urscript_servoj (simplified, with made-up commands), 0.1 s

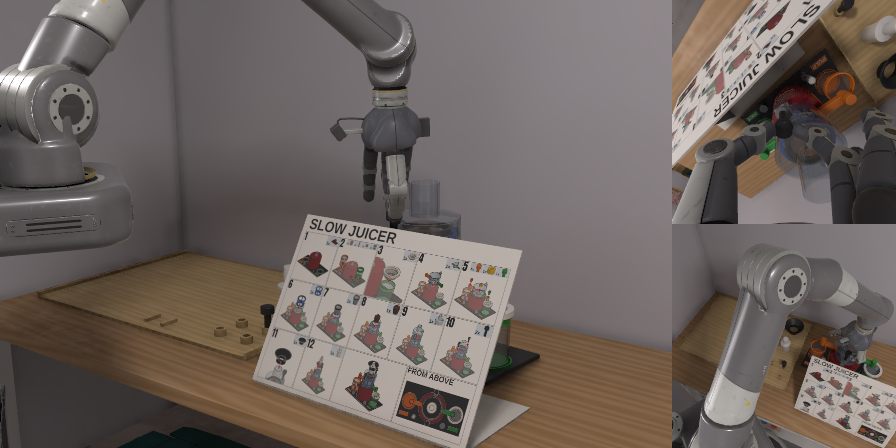R joints -33 35 -34 102 13 56 -105, 614 78 282, 4 4 -100, 23 97 5, 21, tips 0 -23 175, 30 106 171, 0 21 178, -30 106 171. Torso joints 978. Base. Camera 63 -1300 595, 30 93 -22, 95 -31 -2
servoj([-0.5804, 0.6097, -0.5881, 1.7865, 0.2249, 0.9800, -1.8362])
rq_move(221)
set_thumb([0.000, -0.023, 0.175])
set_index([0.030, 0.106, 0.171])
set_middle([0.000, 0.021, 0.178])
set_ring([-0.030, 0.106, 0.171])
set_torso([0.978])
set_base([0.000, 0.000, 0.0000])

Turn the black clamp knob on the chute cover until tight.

servoj([-0.5784, 0.6083, -0.5857, 1.7871, 0.2240, 0.9796, -1.8420])
rq_move(245)
set_thumb([0.000, -0.012, 0.171])
set_index([0.030, 0.099, 0.174])
set_middle([0.000, 0.002, 0.170])
set_ring([-0.030, 0.098, 0.176])
set_base([0.000, 0.000, 0.0002])
